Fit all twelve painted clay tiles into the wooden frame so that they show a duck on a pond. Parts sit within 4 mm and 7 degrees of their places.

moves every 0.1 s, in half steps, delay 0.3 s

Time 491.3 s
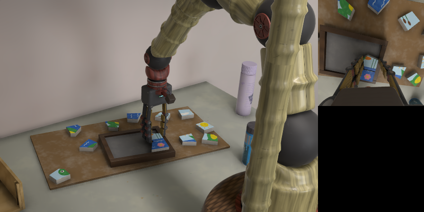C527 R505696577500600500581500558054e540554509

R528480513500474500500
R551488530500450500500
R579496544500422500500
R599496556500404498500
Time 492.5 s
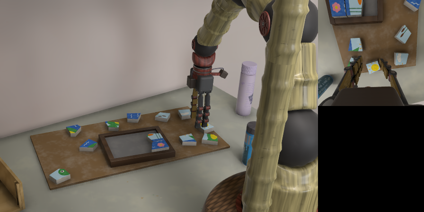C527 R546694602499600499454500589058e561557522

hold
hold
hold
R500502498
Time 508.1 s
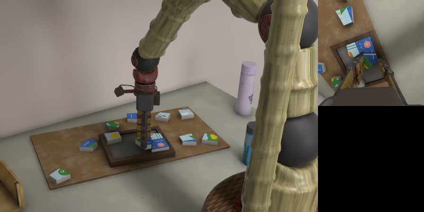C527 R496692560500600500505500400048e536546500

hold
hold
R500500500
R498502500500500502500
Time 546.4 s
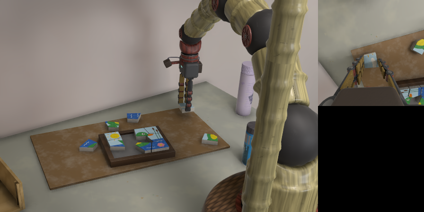C527 R533691627500600501522501403046e553569536

R452496452500420500500
R444494442500404500500
R440494440500394500500
R437496437500390500500
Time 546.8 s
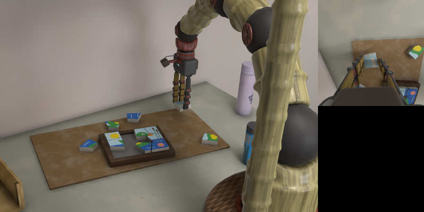C527 R527690622500600500556500417047e549565533

R437496437500390500500
R437496437500390498500
R437496437500388498500
R437496435498388500500
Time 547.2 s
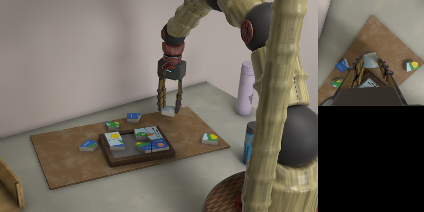C527 R514690609500600500598500479047e543559526

R437496437498388500500
R436494439500388500500
R437498437500390500500
R442496442500398500500
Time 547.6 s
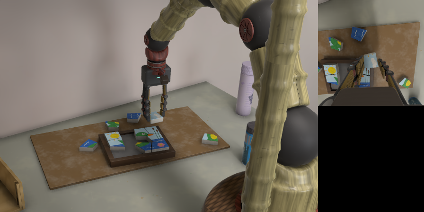C527 R501689597500600500583500556047e536555520

R449496447500410500500
R459494460500428500500
R471496470500446500500
R485500481498466500500
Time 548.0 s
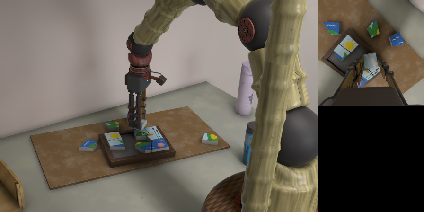C527 R488690584500600500520500598047e530553514

R492502490498482502500
R499502496500494502500
R500502498
R502502498
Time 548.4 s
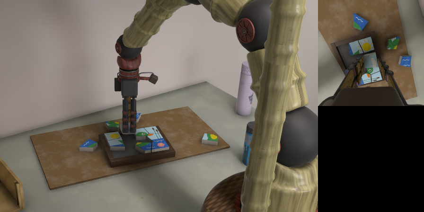C527 R482690579501600500485500599046e527553512

hold
R502500498
hold
R502498498
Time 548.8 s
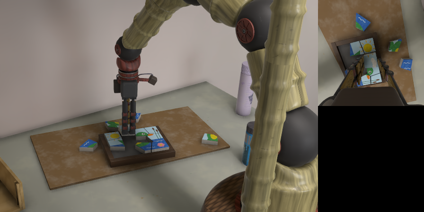C527 R482691579500600500484500599046e527553512

hold
hold
hold
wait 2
R502498500
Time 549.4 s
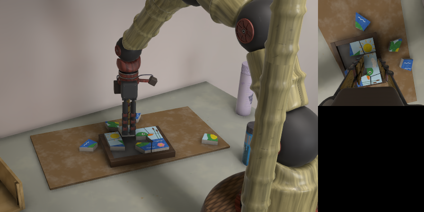C527 R482691579500600500484500599046e527553512

R504500501
R504502501
R502504500
R502508498
R502508498
R502506498
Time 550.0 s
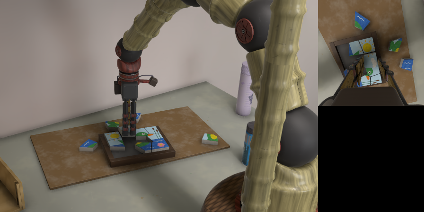C527 R482693579500600500484500599046e527554513

R502502498
R503502496
hold
hold
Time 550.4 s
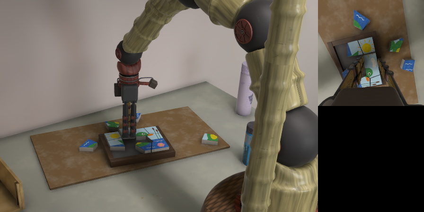C527 R482695579500600500484500599046e527555513

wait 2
R500498498
R502502498
R502504498
R502504498
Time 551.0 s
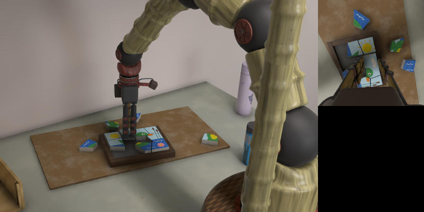C527 R482695579500600500484500599046e527556513

R500502500
R500502498
hold
hold
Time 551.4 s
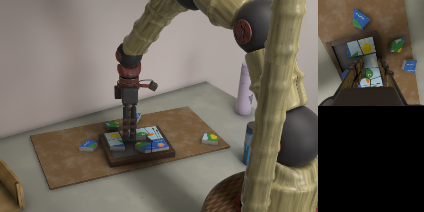C527 R482697579500600500484500599047e526557514

R502496498
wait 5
R502496498500500500510
R502496498500500500503
R500494498
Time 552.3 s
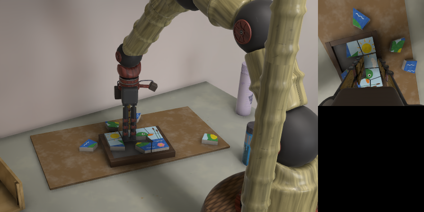C527 R482697579500600500484500599046e526557514

R500486498
R500478498
R502474500
R494478509500502500497
R483484525500506500500
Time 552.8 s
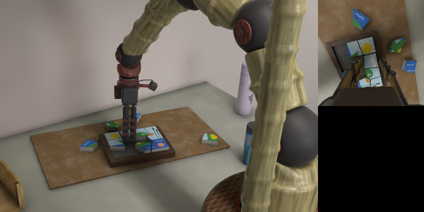C527 R482695579500600500484500599052e527555513

R472492541500508500500
R463498554500510500500
R460504560500512500500
R460506562502512500500
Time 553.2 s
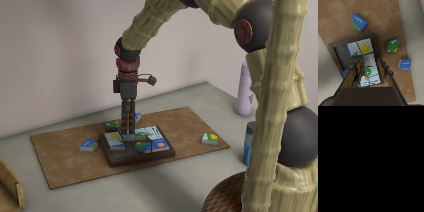C527 R480692583500600500487500599047e525557515

R466508552502510500500
R474506538502508500500
R486506520
R495502507
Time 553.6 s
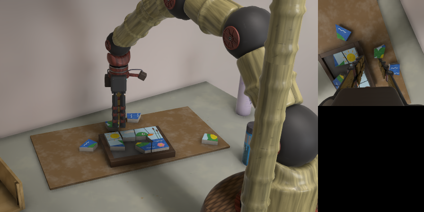C527 R471693596500600500495500600047e520568522

hold
hold
hold
R502498498
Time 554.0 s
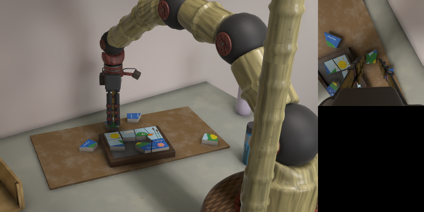C527 R468695600501600500497500600047e519572524

hold
hold
hold
hold
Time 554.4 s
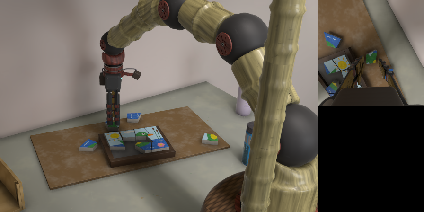C527 R468695600500600500497500600047e519572524

hold
R503500496
R503506496
R503514496500502502500
R500516498
R502514498
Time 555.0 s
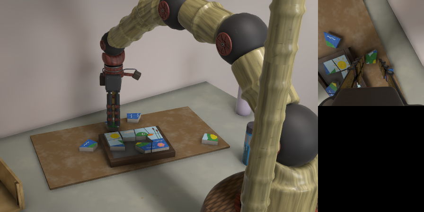C527 R468696600500600500497500600047e519572524

R500508498
hold
R500498498
hold
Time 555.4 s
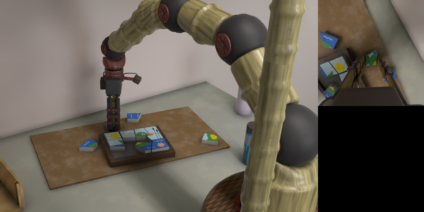C527 R468700600500600500498500600047e519574525

hold
R502496498500500500487
hold
hold
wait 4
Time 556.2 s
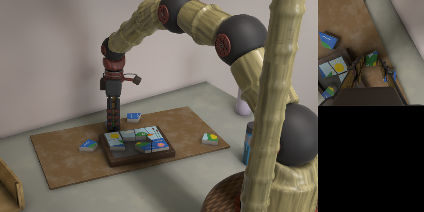C527 R468700600500600500498500600047e519575525

hold
R503488496
R503476496500500500494
R500460498
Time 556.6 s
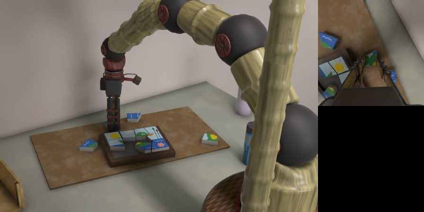C527 R468700600500600500498500600038e519575525

R500450498
R503450496500504500500
R505462493500510500500
R510478490500524500500
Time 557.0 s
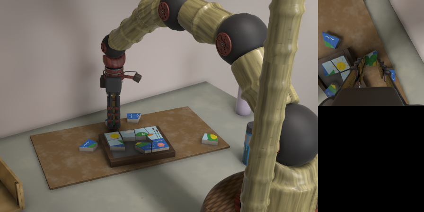C527 R468695600500600500498500600038e520570524

R513490484500538500500
R520496479500558500500
R526494472500576500500
R531496467500592500500
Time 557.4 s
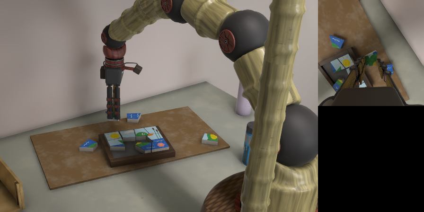C527 R469689599500600500510500599038e521566522

R532496461500602500500
R534496462498606502500
R534496462498606502500
R533496464498606502500
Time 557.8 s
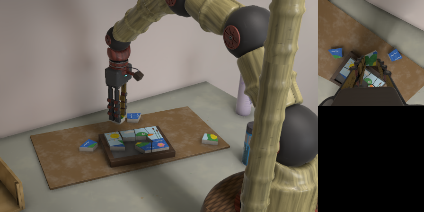C527 R474689593500600501563499577038e524560518

R534498462500606500500
R534496462500606500500
R534496462500606500500
R534496462500606500500
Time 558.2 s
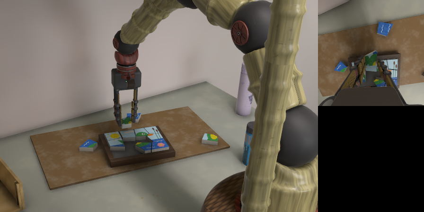C527 R481689585500600500599500511038e528554514

R534498462498606502500
R531496465500598502500
R528496471500588500500
R521496476500570500500
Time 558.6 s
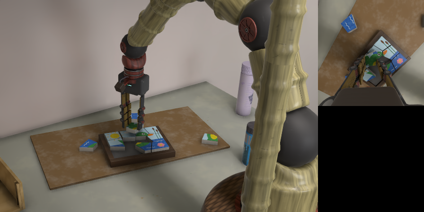C527 R488689577500600500579500438038e531549510

R516498481500552500500
R511500486500532500500
R507502493500516500500
R503502496500506500500
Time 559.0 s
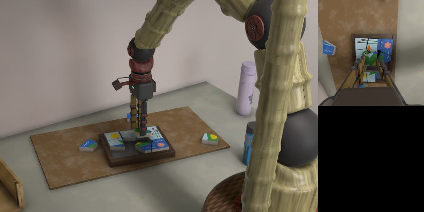C527 R493689572500600501532500405038e533545507

R502502498
R500502498
hold
R500500498
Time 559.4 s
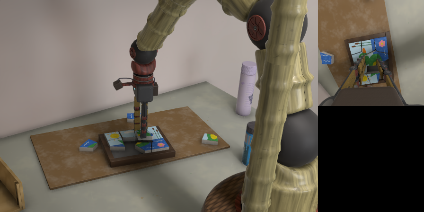C527 R494690570500600500520500402038e534546507

hold
hold
hold
hold
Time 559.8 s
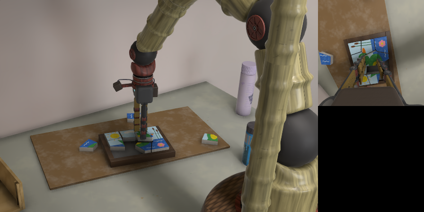C527 R494691570500600500521500402038e533546507

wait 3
R502498500500502502500
R500502500
R500506498
R500508498
R502508498
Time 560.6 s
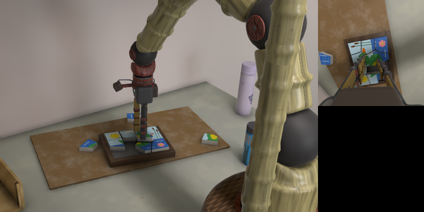C527 R494691571500600500520500402038e533546508

R502508498
R502506498
R500504498
hold
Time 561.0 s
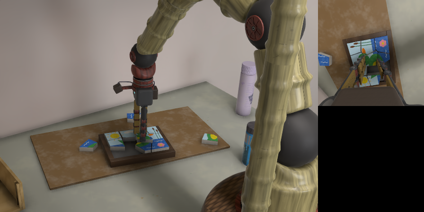C527 R494693571500600500520500402038e533548509

hold
hold
hold
R500498498500498500510
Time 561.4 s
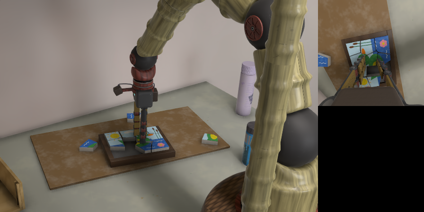C527 R494695571500600500520500402038e533548509

R500498498500498500504
hold
R502492498
R502488498
R502484498
R501482504500500500510
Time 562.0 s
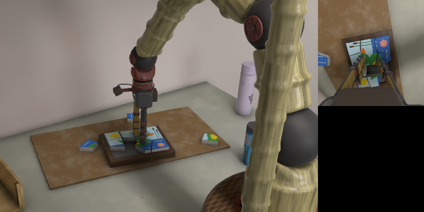C527 R494695571500600500521500402043e533548509

R495486526500502500500
R490490551
R487498581500504500500
R482498603500506500500
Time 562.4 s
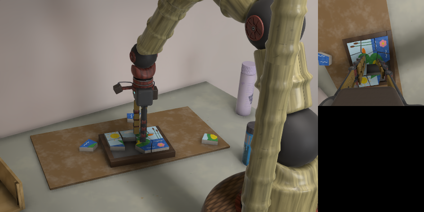C527 R494692572500600500521500402042e533548509

R481498612500506500500
R479500612500506500500
R481502608502506500500
R483506601
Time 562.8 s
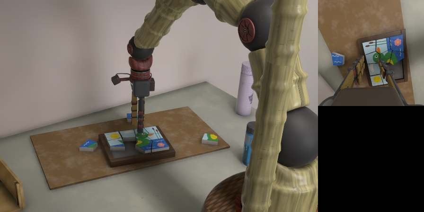C527 R490692590500600499517499402052e530558520

R486508575504502501500
R491508545502502500500
R497504518
hold
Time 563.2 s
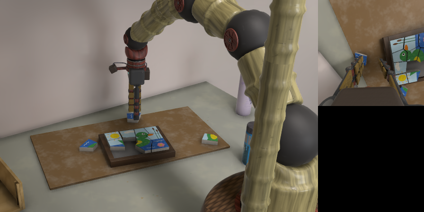C527 R485694613500600499514499401052e528574532

R501498496
hold
hold
hold
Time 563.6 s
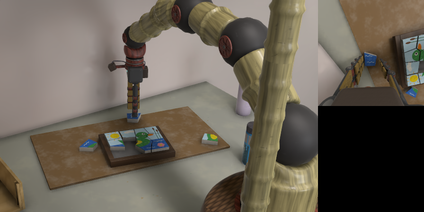C527 R485695617500600499513499401052e528577533

R499500496
R499506496
R499514496502502500500
R501520496
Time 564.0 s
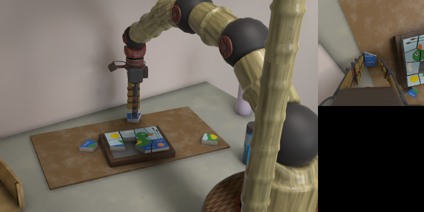C527 R485695617500600499513499401052e528577533

R501516496
R501510496
R500502498
hold
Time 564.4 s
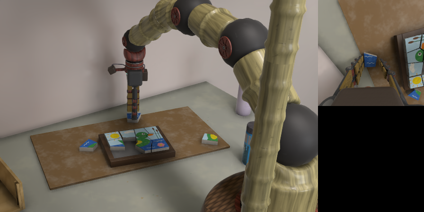C527 R484699617500600500513500401052e527580534

hold
R501496496500500500487
hold
hold
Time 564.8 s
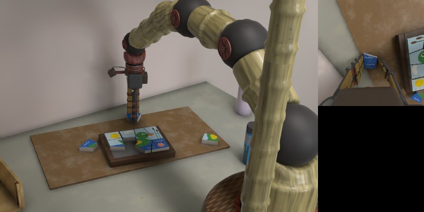C527 R484701617500600500513500401052e527580534

hold
hold
hold
hold
R501496496500500500493
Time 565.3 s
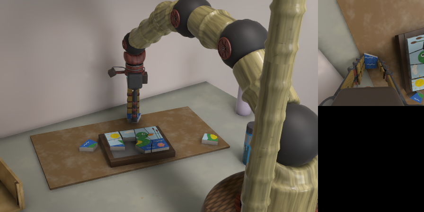C527 R484701617500600500513500401044e527580534

R501496496500500500504
hold
hold
hold
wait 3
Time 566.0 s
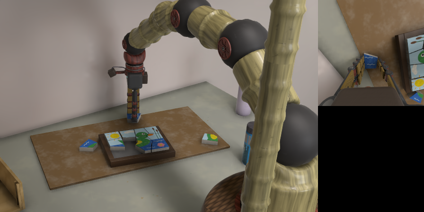C527 R484701617500600500513500401044e527580534

R501486496
R501476496
R500460498
R501452494500498500500
R498450487500490500500
R497460471500480500500
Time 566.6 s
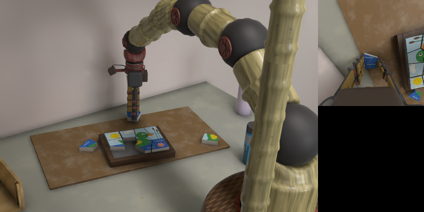C527 R485697617500600500513500401044e528578533

R494476444500458500500
R489488417500436498500
R486494393500418498500
R484494381498406498500
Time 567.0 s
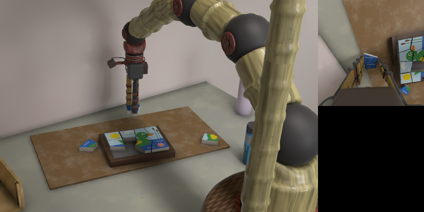C527 R484690611499600500529500404044e528569529

R487496375498402498500
R487498377498400500500
R487498377498400500500
R486498379498402498500
